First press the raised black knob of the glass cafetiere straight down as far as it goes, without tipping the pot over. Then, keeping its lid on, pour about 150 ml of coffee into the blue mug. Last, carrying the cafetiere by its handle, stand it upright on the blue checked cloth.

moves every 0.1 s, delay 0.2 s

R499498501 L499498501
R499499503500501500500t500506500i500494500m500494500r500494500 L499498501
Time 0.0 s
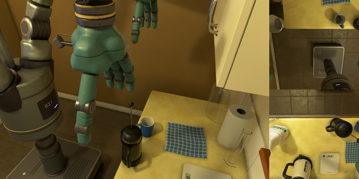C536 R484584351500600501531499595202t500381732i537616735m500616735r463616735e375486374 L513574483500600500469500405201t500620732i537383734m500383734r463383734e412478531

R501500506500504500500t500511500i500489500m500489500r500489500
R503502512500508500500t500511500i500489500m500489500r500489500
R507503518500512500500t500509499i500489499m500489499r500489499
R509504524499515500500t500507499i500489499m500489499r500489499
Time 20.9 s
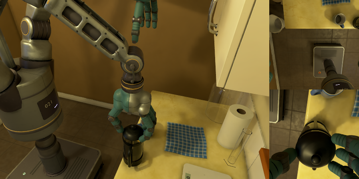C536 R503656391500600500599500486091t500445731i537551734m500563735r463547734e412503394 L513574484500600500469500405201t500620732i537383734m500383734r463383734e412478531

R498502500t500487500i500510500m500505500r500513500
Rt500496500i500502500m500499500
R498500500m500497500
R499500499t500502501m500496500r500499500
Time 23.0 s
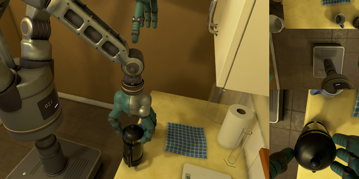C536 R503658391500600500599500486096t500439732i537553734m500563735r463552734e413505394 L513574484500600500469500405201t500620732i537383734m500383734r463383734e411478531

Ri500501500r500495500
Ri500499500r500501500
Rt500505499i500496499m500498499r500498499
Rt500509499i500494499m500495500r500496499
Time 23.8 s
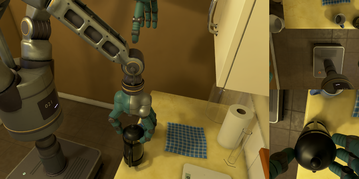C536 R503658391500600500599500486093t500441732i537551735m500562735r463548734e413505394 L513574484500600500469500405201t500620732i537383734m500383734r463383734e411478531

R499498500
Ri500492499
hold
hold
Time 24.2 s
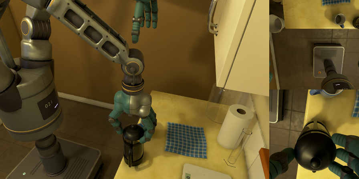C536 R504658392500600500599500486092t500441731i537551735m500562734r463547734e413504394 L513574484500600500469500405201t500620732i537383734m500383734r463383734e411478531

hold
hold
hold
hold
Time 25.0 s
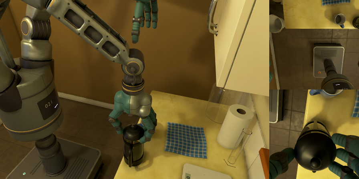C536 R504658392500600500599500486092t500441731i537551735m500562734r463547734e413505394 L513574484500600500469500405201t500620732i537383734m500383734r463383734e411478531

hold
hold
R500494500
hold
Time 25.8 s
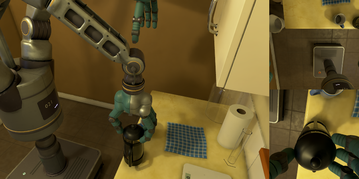C536 R504658392500600500599500486092t500441731i537551735m500562734r463547734e413504394 L513574484500600500469500405201t500620732i537383734m500383734r463383734e411478531

R498497499t500519497 L500513491496508497500t500488500i500512500m500512500r500512500
Ri500488498m500489499 L500518488494511496500t500489500i500511500m500511500r500511500
R499497500 L501523486493514495500t500492500i500511500m500511500r500511500
Rt500519497 L501525485492515495500t500494500i500511500m500511500r500511500
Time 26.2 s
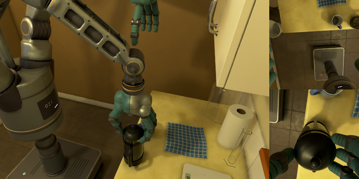C536 R504658391500600500599500486092t500442731i537550734m500561734r463547734e413505394 L514578481502600496461497408187t500609732i537394735m500394735r463394735e411478532

R498498500m500490499 L502526484492516494500t500494500i500511500m500511500r500511500
R498498500 L502527483492516494500t500493500i500511500m500511500r500511500
L502527483491516494500t500492500i500511500m500511500r500511500
L502526483491515494500t500492500i500511500m500511500r500511500
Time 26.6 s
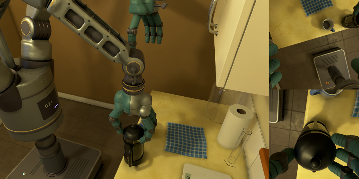C536 R504658392500600500599500486092t500442731i537550734m500561734r463547734e413505394 L515589474507599485441492419165t500601733i537408735m500408735r463408735e411478535

L502526484491515494500t500491499i500511500m500511500r500511500
L502527483491515494500t500491499i500512500m500512500r500512500
L502528484492515494500t500491499i500505500m500505500r500505500
L503527483492516494500t500490500i500505500m500505500r500505500
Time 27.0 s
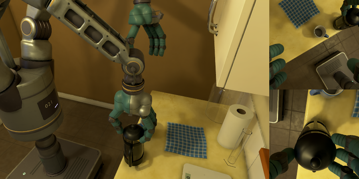C536 R504658392500600500599500486092t500442731i537550734m500561734r463547734e413505394 L517601467509596472424489436142t500591732i537421735m500421735r463421735e413480538

L503526484491516494500t500489500
L503527484491515494500t500494500i500500499m500500499r500500499
L503528484491515494500i500503500m500503500r500503500
L503528482491515495500i500501500m500501500r500501500
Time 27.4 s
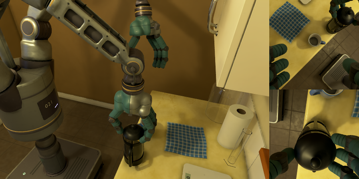C536 R504658392500600500599500486092t500442731i537550734m500561734r463547734e413504394 L519613460508591459410489457125t500580732i537427735m500427735r463427735e420484540

L503528482491515495500t500499500
L503528482490515495500t500491500i500504500m500504500r500504500
L503528482490515496500t500497500i500500501m500500501r500500501
L503528482490515497500t500496500i500501500m500501500r500501500
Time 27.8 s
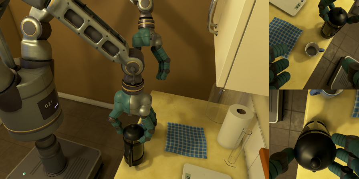C536 R504658392501600500599499486092t500442731i537550734m500561734r463547734e413504394 L521625452504585448402492480122t500579732i537428734m500428734r463428734e431492543

L504528481490515497500i500498500m500498500r500498500
L504529481489515497500
L503529480489515498500
L503530480489515499500
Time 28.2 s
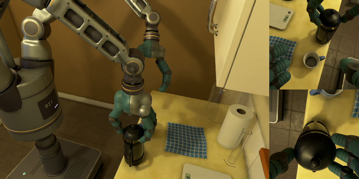C536 R504658392501600500599499486092t500442731i537550734m500561734r463547734e413504394 L522636444494578438400495504117t500575732i537429735m500429735r463429735e445506547

L503530479489514500500
L503530478489514501500
L501530477489513502500
L499531473488513503500
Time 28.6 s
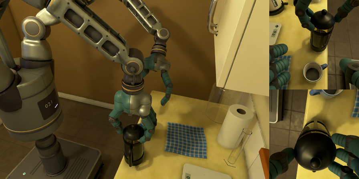C536 R504658392501600500599499486092t500442731i537550734m500561734r463547734e412504394 L524649436478568430404497527117t500574732i537428735m500428735r463428735e460527549

L495535469489512503500
L490537465490511503500
L484536461491508502500
L479534461493505502500
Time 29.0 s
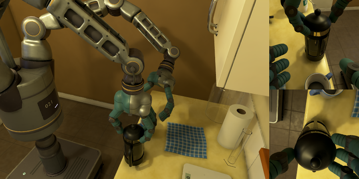C536 R504658392501600500599499486092t500442731i537550734m500561734r463547734e412504394 L523662425460555427412498547117t500574732i537428735m500428735r463428735e473555542

L478528465495502501500
L480522471497500501500
L486515480
L490509487499500500500
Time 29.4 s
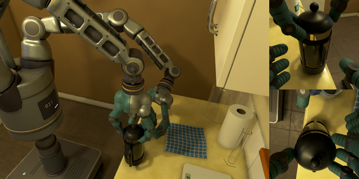C536 R504658392501600500599499486092t500442731i537550734m500561734r463547734e412504394 L516676410452546426416500554117t500574732i537428735m500428735r463428735e478576531

L496503494
hold
hold
hold
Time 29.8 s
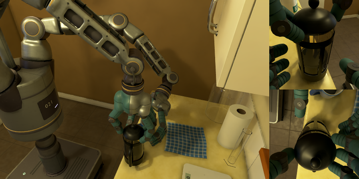C536 R504658392501600500599499486092t500442731i537550734m500561734r463547734e412504394 L513680405451545425416500555117t500574732i537428735m500428735r463428735e478581528

L498498500
hold
L497499498t500495500i500505500m500505500r500505500
L496501496i500502500m500502500r500502500
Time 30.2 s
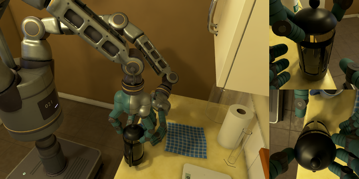C536 R504658392501600500599499486092t500442731i537550734m500561734r463547734e412504394 L513679405452545425416500554117t500574732i537428735m500428735r463428735e478580529

L493504491t500498500
L490506488t500498500i500502500m500502500r500502500
L489507485t500491500i500505500m500505500r500505500
L489507485t500498500i500501500m500501500r500501500
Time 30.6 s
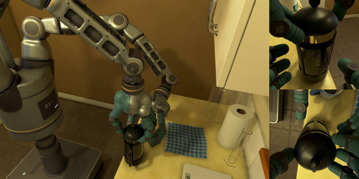C536 R504658392500600500599500486092t500442731i537550734m500561734r463547734e412504394 L511681403452545425416500554111t500571732i537431735m500431735r463431735e479581528

L489507484t500493500i500504500m500504500r500504500
L489508485t500503500i500499500m500499500r500499500
L490507487
L492505490i500499500m500499500r500499500
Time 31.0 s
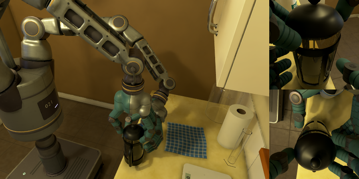C536 R504658392500600500599500486092t500442731i537550734m500561734r463547734e413504394 L507685397451545425416500554103t500566732i537434735m500434735r463434735e479583525

L495502493
hold
hold
hold
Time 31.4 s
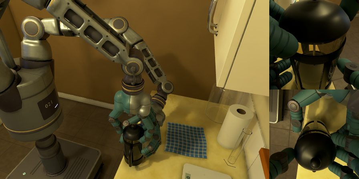C536 R504658392500600500599500486092t500442731i537550734m500561734r463547734e412504394 L505687393452545425416500554107t500569732i537433735m500433735r463433735e479585522

hold
L498498500
L497497500
L497496500
hold
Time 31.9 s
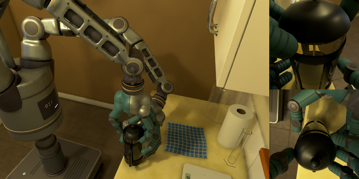C536 R504658392500600500599500486092t500442731i537550734m500561734r463547734e412504394 L505687393452545425416500554107t500569732i537433735m500433735r463433735e479584523

hold
hold
Lt500496500i500504500m500504500r500504500
Lt500495500i500505500m500505500r500505500
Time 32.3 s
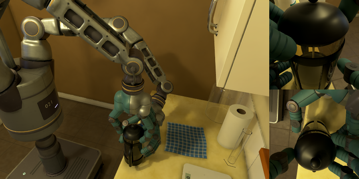C536 R504658392500600500599500486092t500442731i537550734m500561734r463547734e412504394 L504687393452545425416500554107t500569732i537433735m500433735r463433735e479584523

Li500505500m500505500r500505500
Lt500495500i500505500m500505500r500505500
Lt500495500i500505500m500505500r500505500
Lt500495500i500505500m500505500r500505500
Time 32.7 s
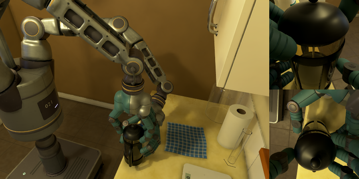C536 R504658392500600500599500486092t500442731i537550734m500561734r463547734e412504394 L504687393452545425416500554098t500565732i537438735m500438735r463438735e479584523

Lt500495500i500505500m500500499r500505500
Lt500495500i500505500m500499500r500501500
Lt500498500i500501500m500501500r500501500
Lt500491499i500504499m500506500r500505499
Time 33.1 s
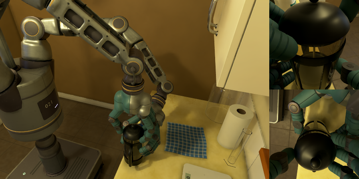C536 R504658392500600500599500486092t500442731i537550734m500561734r463547734e412504394 L505687393452545425416500554091t500560732i537443735m500440734r463442735e479584523

Lt500484497i500508499m500510499r500509499
Lt500481496i500510498m500510498r500511498
Lt500480497i500511499m500511499r500511499
Lt500480497m500511499
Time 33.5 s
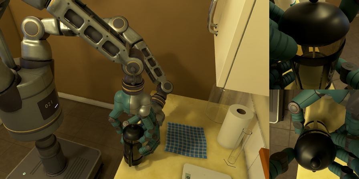C536 R504658392500600500599500486092t500442731i537550734m500561734r463547734e413504394 L504687393452545425416500554088t500558732i537443735m500442735r463442735e479584523

Lr500511499
hold
hold
hold
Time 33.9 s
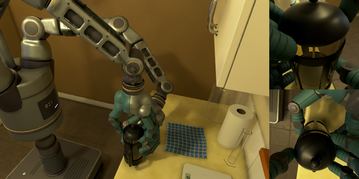C536 R504658392500600500599500486092t500442731i537550734m500561734r463547734e413504394 L504687393452545425416500554088t500558732i537444735m500442734r463443735e479584523

hold
L499499500
hold
L499500500
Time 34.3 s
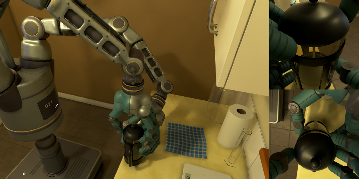C536 R504658392500600500599500486092t500442731i537550734m500561734r463547734e413504394 L504687393452545425416500554088t500558732i537444735m500442734r463443735e479584523

hold
L498501500
hold
hold
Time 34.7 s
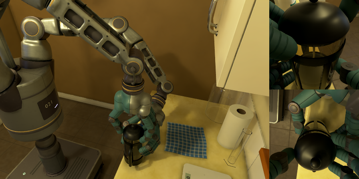C536 R504658392500600500599500486092t500442731i537550734m500561734r463547734e413504394 L505687393452545425416500554088t500558732i537444735m500442734r463443735e479584523

hold
hold
R498497499
hold
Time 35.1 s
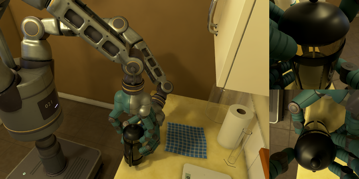C536 R504658392500600500599500486092t500442731i537550734m500561734r463547734e413504394 L505687393452545425416500554088t500558732i537444735m500442734r463443735e479584523

R498496499
R499495499
hold
R499494499
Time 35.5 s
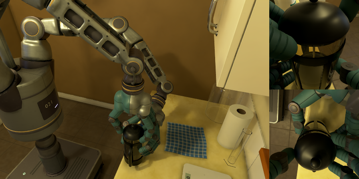C536 R504658392500600500599500486092t500442731i537550734m500561734r463547734e413504394 L504687393452545425416500554088t500558732i537444735m500442734r463443735e479584523

hold
hold
hold
R499494500
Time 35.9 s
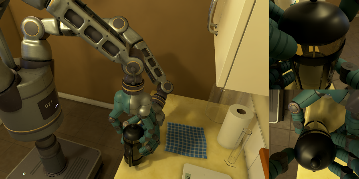C536 R504658391500600500599500486092t500442732i537550734m500561734r463547734e412504394 L504687393452545425416500554088t500558732i537444735m500442734r463443735e479584523

hold
hold
R499493500
hold
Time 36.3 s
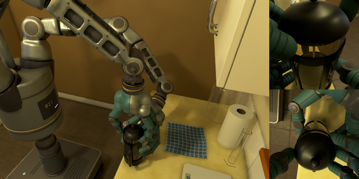C536 R504658392500600500599500486092t500442732i537550734m500561734r463547734e412504394 L504687393452545425416500554088t500558732i537444735m500442734r463443735e479584523

R499493500
hold
hold
hold
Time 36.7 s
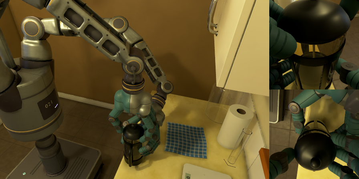C536 R504657392500600500599500486092t500442732i537550734m500561734r463547734e412504394 L505687393452545425416500554088t500558732i537444735m500442734r463443735e479584523

R498498499
R498500499
R498501500
R498501500
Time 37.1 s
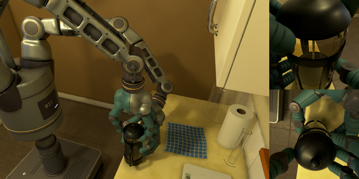C536 R504656392500600500599500486092t500442732i537550734m500561734r463547734e412504394 L505687393452545425416500554088t500558732i537444735m500442734r463443735e479584523

hold
hold
R498501500
hold
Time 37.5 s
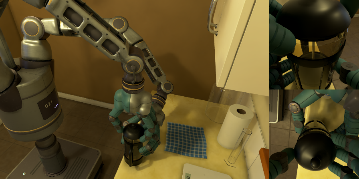C536 R504656392501600500599499486092t500442731i537550734m500561734r463547734e412504394 L505687393452545425416500554088t500558732i537444735m500442734r463443735e479584523

hold
R497500500
R497499500
R498499500
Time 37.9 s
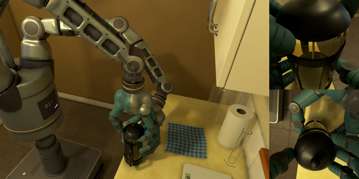C536 R504656392501600500599499486092t500442731i537550734m500561734r463547734e412504394 L505687393452545425416500554088t500558732i537444735m500442734r463443735e479584523

R498499501
R498499502
R499499502
R499500501
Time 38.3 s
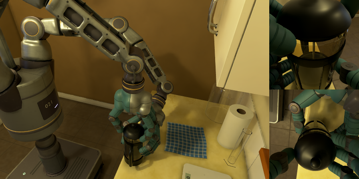C536 R504656392500600500599500486092t500442731i537550734m500561734r463547734e412504394 L505687393452545425416500554088t500558732i537444735m500442734r463443735e479584523

hold
hold
hold
R499501501
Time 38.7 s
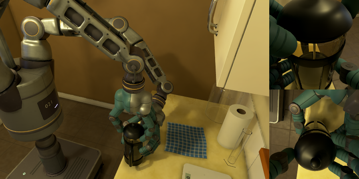C536 R504657392500600500599500486092t500442731i537550734m500561734r463547734e412504395 L505687393452545425416500554088t500558732i537444735m500442735r463443735e479584523

hold
hold
R498500500
hold
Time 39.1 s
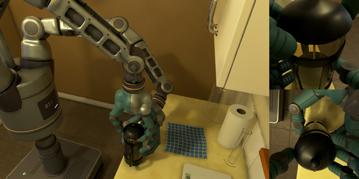C536 R504657392500600500599500486092t500442731i537550734m500561734r463547734e413504395 L505687393452545425416500554088t500558732i537444735m500442735r463443735e479584523

hold
R498501500
hold
R498501500
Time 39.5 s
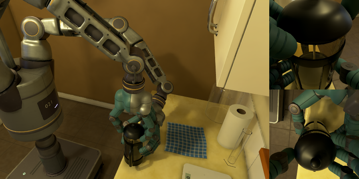C536 R504657392500600500599500486092t500442731i537550734m500561734r463547734e413504395 L505687393452545425416500554088t500558732i537444735m500442735r463443735e479584523

hold
hold
R499501500
R500501500
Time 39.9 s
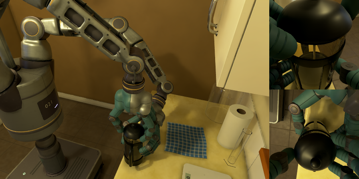C536 R504657392500600500599500486092t500442731i537550734m500561734r463547734e413504394 L505687393452545425416500554088t500558732i537444735m500442735r463443735e479584523

hold
R500501500
R500501500
hold
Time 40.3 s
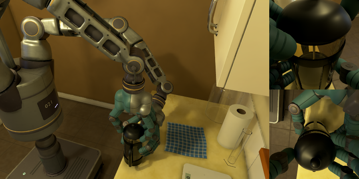C536 R504657392500600500599500486092t500441731i537550734m500561734r463546734e413504394 L504687393452545425416500554088t500558732i537444735m500442735r463443735e479584523

hold
R500501500
R499501500
hold
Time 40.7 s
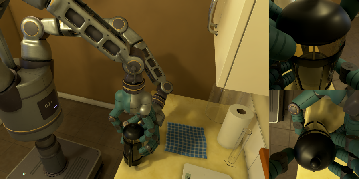C536 R504657392500600500599500486092t500441731i537550734m500561734r463546734e413505394 L504687393452545425416500554088t500558732i537444735m500442735r463443735e479584522

hold
R499502500
hold
hold
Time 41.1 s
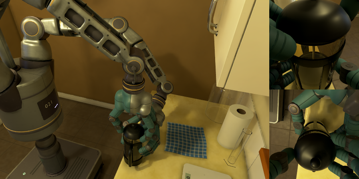C536 R504657392500600500599500486091t500442731i537550734m500561734r463546734e413504394 L504687393452545425416500554088t500558732i537444735m500442735r463443735e479584522

hold
R499503500
hold
hold
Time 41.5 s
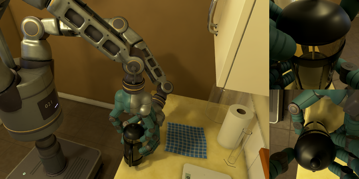C536 R504657392500600500599500486091t500442731i537550734m500561734r463546734e413504394 L504687393452545425416500554088t500558732i537444735m500442735r463443735e479584522

hold
hold
R499503500
hold
